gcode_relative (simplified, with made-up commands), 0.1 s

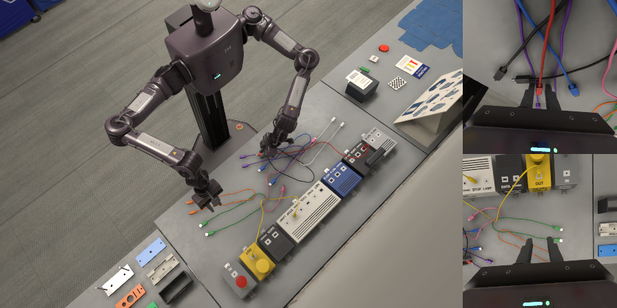R 516 -412 212, 25 0 -97, 0 -100 0, 30. L 408 -47 18, -27 -31 -91, 76 -65 0, 21. Base. Camera 946 -539 1438, -40 24 -88, 67 74 -10

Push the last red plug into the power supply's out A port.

T2 G91 G1 X0.0 Y0.0 Z0.0 A0.0 B0.0 C0.0 S0.0
